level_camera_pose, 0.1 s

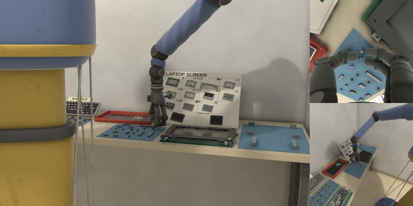R 9 429 1745, 0 100 0, 38 0 -93, 17, tips 0 -21 158, 15 19 160, -15 19 160. Base. Camera 442, 0 18 98, 100 0 0
R502607686500600500538500407017t500500500i500500500m500500500 B500500500

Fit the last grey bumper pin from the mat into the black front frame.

R502609686500600500539500408017i500500501
